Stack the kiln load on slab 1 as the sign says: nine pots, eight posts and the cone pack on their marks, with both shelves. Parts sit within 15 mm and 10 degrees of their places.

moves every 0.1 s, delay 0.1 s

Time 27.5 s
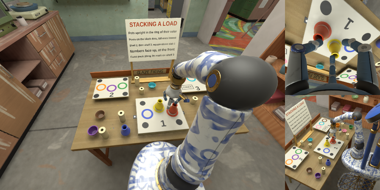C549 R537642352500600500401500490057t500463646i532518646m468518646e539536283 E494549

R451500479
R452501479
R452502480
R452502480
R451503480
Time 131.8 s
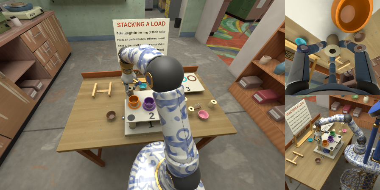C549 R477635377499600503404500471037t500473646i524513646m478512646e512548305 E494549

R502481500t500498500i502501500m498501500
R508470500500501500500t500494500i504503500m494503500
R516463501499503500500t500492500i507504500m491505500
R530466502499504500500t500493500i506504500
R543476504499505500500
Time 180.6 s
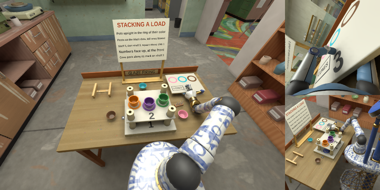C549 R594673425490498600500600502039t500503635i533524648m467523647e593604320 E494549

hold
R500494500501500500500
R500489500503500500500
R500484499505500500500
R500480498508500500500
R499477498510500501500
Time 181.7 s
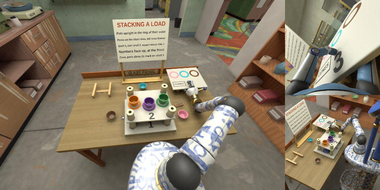C549 R594656424491481598499598519045t500506633i533528645m467527645e594598317 E494549

R499453499t500520472i494477498m508476498
R499450499504499501500i495478500m506478500
R499447499
R500448498
R500450493503500500500
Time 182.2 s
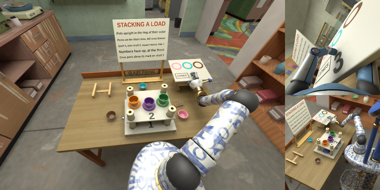C549 R594634424490479597498598521044t500506633i532527645m468527646e592584312 E494549

R501454485504500500500
R502463474
R503472465
R503482459
R504488457
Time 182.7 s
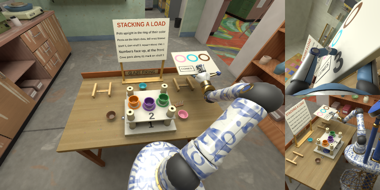C549 R595614414491478597498597522044t500506633i532527646m468527646e587566301 E494549

R504493456
R504494456
R504495459
R503496464
R503497472
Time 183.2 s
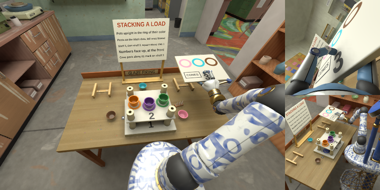C549 R597610389491477597498597522043t500506633i532527646m468526646e585555286 E494549

R503497479
R502497487
R500498493
R499498497
R500498499
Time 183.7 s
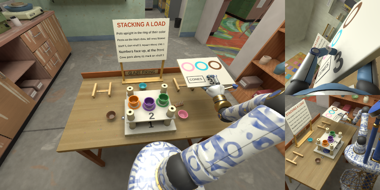C549 R598610381491477597498597523044t500506633i532527646m468527647e584554283 E494549

R500498499503500500500
R500498500
hold
hold
hold
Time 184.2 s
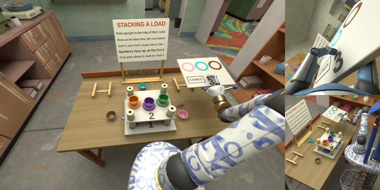C549 R598610381490476597498597524043t500506633i532527646m468526647e584554283 E494549

R500497499
R499497499
R499497499
hold
R500498499503500500500
hold
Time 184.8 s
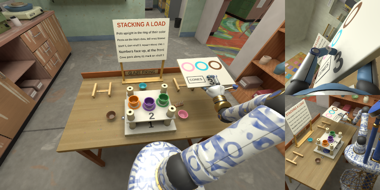C549 R598609381490476597498597524044t500506633i532527646m468527647e585554283 E494549

B500501500
B498505500
R499497500 B496511500
B495517500
B494523500
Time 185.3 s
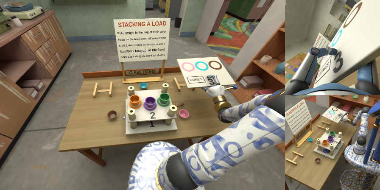C549 R598609381490475596498597525044t500506633i533527646m468526647e584554283 E494549

B492528500
B490533500
B488537499
B487541499
B487544500
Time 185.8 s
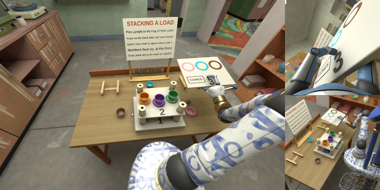C549 R598609381490475596498597525043t500506633i532527646m468526647e587554284 E494549

B486547500
B485549500
B484550500
B485551500
B485551499
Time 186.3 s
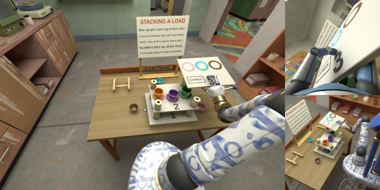C549 R598609381490475596498597525044t500506633i532527646m468527647e587554285 E494549

B485550499
B485548500
B486547500
B487544500
B488541499
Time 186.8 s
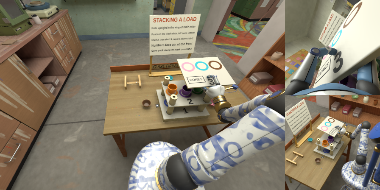C549 R598609381490475596498597525043t500506633i532527646m468526647e587554284 E494549

B488537500
B490532500
B492527500
B494522499
B495516500
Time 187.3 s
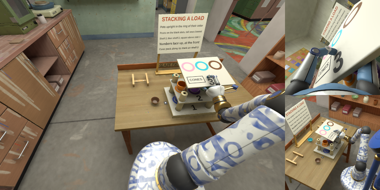C549 R598609381490475596498597525044t500506633i532527646m468527647e586554284 E494549

B496510500
hold
hold
hold
hold
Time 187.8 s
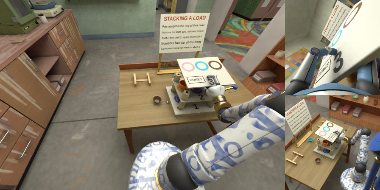C549 R598609381491475596498597524044t500506633i533527646m468527647e584554283 E494549

hold
hold
hold
R499503500499500500500
R499509500496500500500
R499515500494500500500
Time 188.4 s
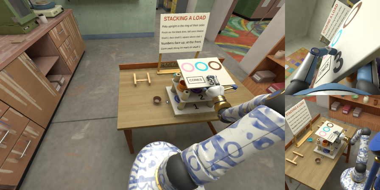C549 R597611381490478597498598522043t500506633i532527646m468527647e585554283 E494549

R499518501493500499500
R499518501493500499500
R499516501495499500500
R499514500498500500500
R500512499500500500500
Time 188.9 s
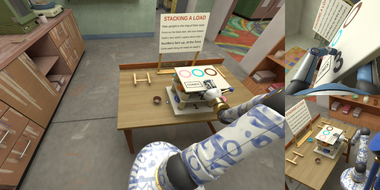C549 R597621382490491599499600509044t500506633i532527646m468527647e585555285 E494549

R500508499
R500504500
hold
hold
R499498499
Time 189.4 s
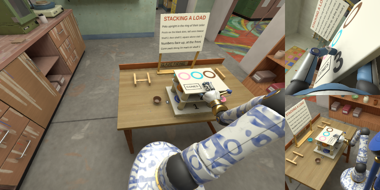C549 R597625382490492599499600508044t500506633i533527646m468527647e587557286 E494549

hold
Ri499496501m502496500
R500500500t500514484i499498500m501497500
R500503500
R500504500
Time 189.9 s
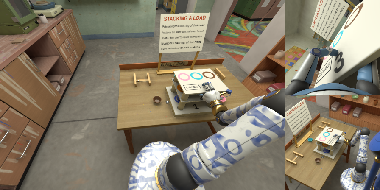C549 R597626382490491599499600509049t500508632i532531646m468531646e588558287 E494549

R500503500t500511486
hold
hold
Rt500496504i502501500m498501500
Rt500498500i503502500m497502500
Rt500498501i505500501m496500501
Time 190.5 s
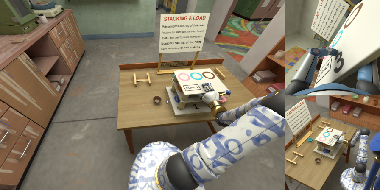C549 R597627382490490599499600510048t500506633i533531646m467531646e589559287 E494549

Rt500498501m496500501
Rt500498500m496499500
Rt500498501i502498500m498498500
Rt500498501m498498500
Rt500498501i501498500m499497500
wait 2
R500505497t500486503i502493500m499494500
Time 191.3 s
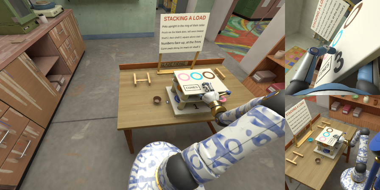C549 R597627382490490599499600510049t500502635i537531646m463530647e589559287 E494549

R500511494499500500500i502490500m498491500
R501513488497500500500t500486503i502492500
R502509481t500483504i501498500m499498500
R502504479t500478507i501501500m499501500
R501501487t500479508
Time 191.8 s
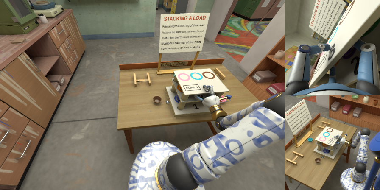C549 R598631375490493599499600507059t500477641i539523646m461523647e591560285 E494549

Rt500487505
Rm499500500
R500500497i501500500
R502501487
R503500477
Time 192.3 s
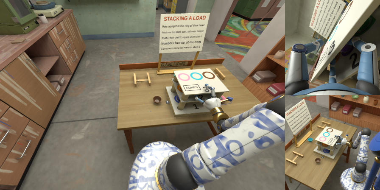C549 R598632373490493599499600507069t500465646i540523646m460523647e591560284 E494549

R503499468
R504496465
R503490468
R502484474500499499500
R499477483500497498500
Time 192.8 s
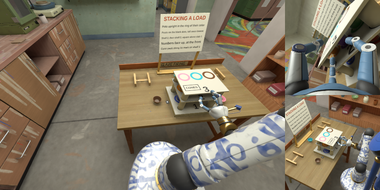C549 R600628355490493599499600507069t500465646i540523646m460523647e588555275 E494549

R496473493501495496500
R490472505501490492500
R484474516501485488500
R478477523501481485500
R475481525501479484500
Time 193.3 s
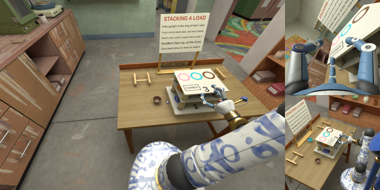C549 R593615359468496595515598509069t500465646i540523646m460523647e578547275 E494549

R473485525501479483500
R472488524501479482500
R472492522501478482500
R473495520502478483500
R473497518502478483500
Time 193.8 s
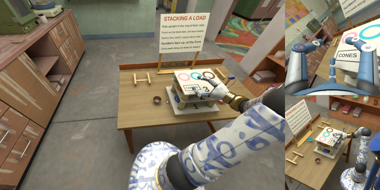C549 R579610369437508578537591520069t500465646i540523646m460523647e576547281 E494549

R473499517502479482500
R474499516503479482500
R474499516503479482500
R476499515503479482500
R476499514503479482500
